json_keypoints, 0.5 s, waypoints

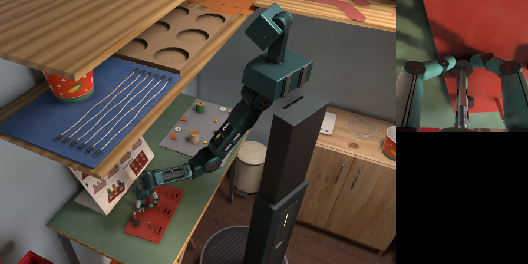R 288 441 905, 1 0 -100, -100 9 -1, 28, tips 0 -20 152, 20 12 152, -20 12 152. Base. Camera -610 916 2223, 56 -50 -66, -66 -75 1
{"arm": {"points": [287.2, 440.1, 1025.0, 311.9, 438.3, 905.2, 264.0, 442.8, 904.9], "thumb": [0.0, -20.3, 152.3], "index": [20.3, 11.7, 151.9], "middle": [-20.3, 11.7, 152.0]}, "base": [0.0, 0.0, 0.000]}

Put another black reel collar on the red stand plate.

{"arm": {"points": [287.4, 440.2, 1025.7, 317.5, 437.9, 905.9, 258.6, 443.4, 905.6], "thumb": [0.0, -28.3, 152.6], "index": [25.6, 14.5, 152.0], "middle": [-25.6, 14.5, 152.1]}, "base": [0.1, 0.0, 0.000]}
